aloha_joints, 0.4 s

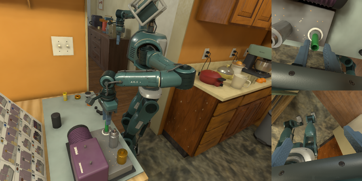R joints -1 123 35 136 -44 86 -125, 252 -243 345, 0 0 -100, 0 -100 0, 110. L joints 85 117 -94 120 88 -81 33, 225 515 135, 0 0 -100, 50 -87 0, 29. Torso joints 465. Base. Camera 157 1067 604, -8 -88 -47, -99 1 13
[1.482, 2.042, -1.645, 2.101, 1.531, -1.416, 0.581, 0.27, -0.011, 2.152, 0.607, 2.374, -0.770, 1.500, -2.179, 1.00, 0.465, 0.000, 0.000, 0.000]

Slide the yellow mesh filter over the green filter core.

[1.472, 1.844, -1.551, 2.146, 1.555, -1.491, 0.822, 0.36, -0.009, 2.151, 0.607, 2.374, -0.770, 1.501, -2.179, 1.00, 0.465, 0.000, 0.000, 0.000]
